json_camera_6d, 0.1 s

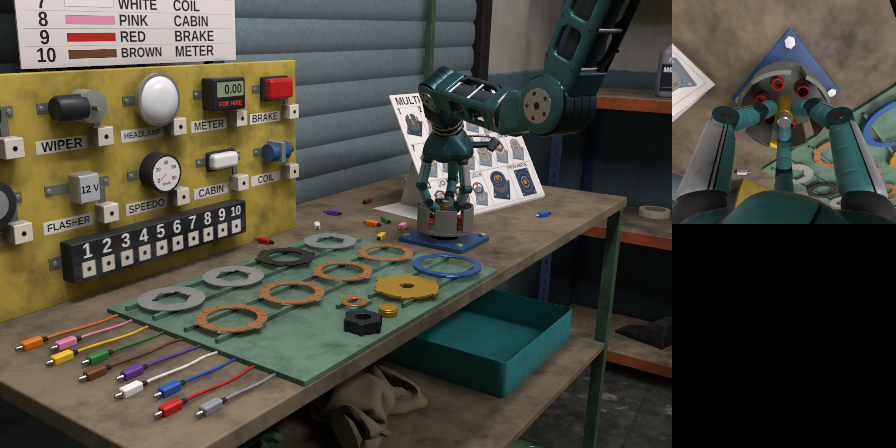R 215 -36 1448, 0 96 27, -38 25 -89, 20, tips 0 -18 152, 16 9 152, -16 9 152. Base. Camera 414, 1 -97 -26
{"arm": {"position": [0.215, -0.036, 1.448], "rotation": [0.926, 0.100, -0.363, -0.377, 0.250, -0.892], "gripper": 0.020, "thumb": [0.000, -0.018, 0.152], "index": [0.016, 0.009, 0.152], "middle": [-0.016, 0.009, 0.152]}, "base": [0.000, 0.000, 0.000]}

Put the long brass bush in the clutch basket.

{"arm": {"position": [0.215, -0.036, 1.448], "rotation": [0.926, 0.101, -0.363, -0.377, 0.250, -0.892], "gripper": 0.024, "thumb": [0.000, -0.021, 0.151], "index": [0.018, 0.011, 0.151], "middle": [-0.018, 0.010, 0.151]}, "base": [0.000, 0.000, 0.000]}
